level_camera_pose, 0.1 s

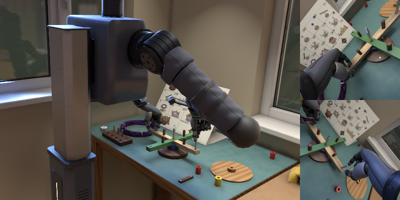R 215 526 1277, 1 100 3, 43 -3 90, 6, tips 15 31 124, 16 62 126, 6 43 70, -10 40 63, -22 40 56. L 36 578 1482, 0 100 0, -92 0 -39, 10, tips 15 -30 124, 15 -65 126, 7 -44 74, -10 -40 66, -22 -39 60. Base. Camera 658, 1 28 96, 100 -4 0
R554631569501600503543497590006t500500500i500500500m500500500r500500500l500500500 L509645621500600500408500461010t500500500i500500500m500500500r500500500l500500500 B500500500

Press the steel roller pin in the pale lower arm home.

R553632567501600503543497590007m500500502r500500502l500500501 L509645620500600500408500461009t500501500m500501499
